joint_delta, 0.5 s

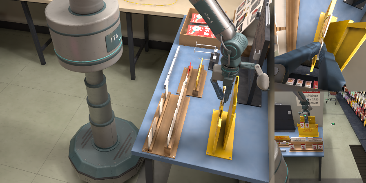R joints 9 72 63 0 44 73, 719 -111 205, 1 0 -100, 99 14 1, 2. Torso joints 437. Base. Camera 807 -1028 1044, -34 65 -67, 90 43 -4

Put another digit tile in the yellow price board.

R500509493501497499516
